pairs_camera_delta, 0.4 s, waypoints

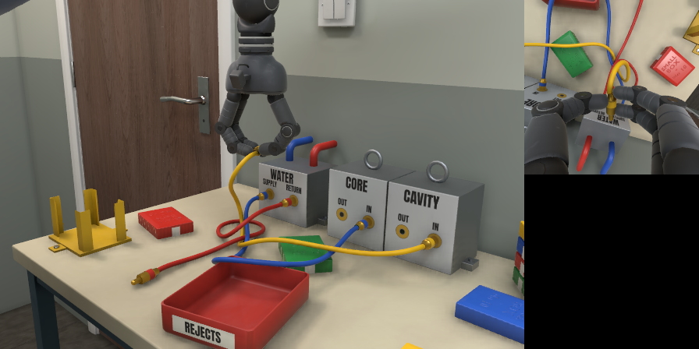R -9 -35 914, 0 96 27, -89 -12 44, 7, tips 0 -16 157, 15 11 160, -15 15 160. Camera 362, 0 -97 -26

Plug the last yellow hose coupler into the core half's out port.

position x=+101 y=+98 z=-33 rotation rx=-5.4 ry=+18.2 rz=-3.4 grip=-7 thumb thumb_x=+0 thumb_y=+23 thumb_z=-15 index index_x=+0 index_y=-21 index_z=-13 middle middle_x=+0 middle_y=-21 middle_z=-12
